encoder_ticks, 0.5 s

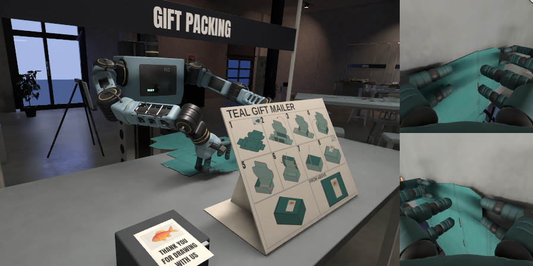R joints 66 17 -60 50 94 -75 111, 606 -44 29, -1 62 -78, 1 -78 -62, 39, tips 19 -28 112, 19 28 112, -19 31 115, -19 -27 111. L joints 70 23 -70 53 104 -71 111, 605 64 28, 0 -62 -78, 1 -78 62, 38, tips 19 27 112, 19 -28 112, -19 -28 112, -19 27 111. Torso joints 600. Base. Camera 1175 -595 349, -75 61 -26, 62 78 3
2800,2246,1364,2618,3120,1192,3311,39,19,-28,112,19,28,112,-19,31,115,-19,-27,111,2840,2308,1249,2652,3229,1237,3314,38,19,27,112,19,-28,112,-19,-28,112,-19,27,111,600,0,0,2048

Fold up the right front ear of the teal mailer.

2824,2276,1363,2677,3103,1161,3368,39,19,-28,112,19,28,111,-19,29,111,-19,-27,112,2872,2338,1247,2706,3210,1209,3364,39,19,27,112,19,-28,112,-19,-28,112,-19,27,112,600,0,0,2048
